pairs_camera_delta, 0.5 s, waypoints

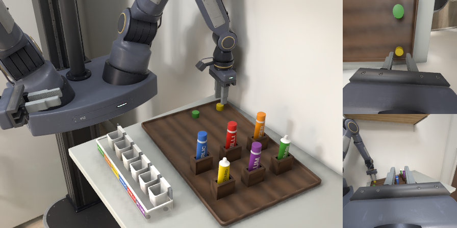R -263 -38 908, 97 -22 3, 15 54 -83, 26. L 174 -58 1407, 1 83 55, -37 -51 78, 34. Base. Camera 782, -2 -83 -55

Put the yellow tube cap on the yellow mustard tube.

R: position x=+0 y=+0 z=+0 | L: position x=-1 y=+26 z=+13 rotation rx=+0.1 ry=+0.1 rz=+0.1 | base forward=+0 left=+0 turn_left=+0.0
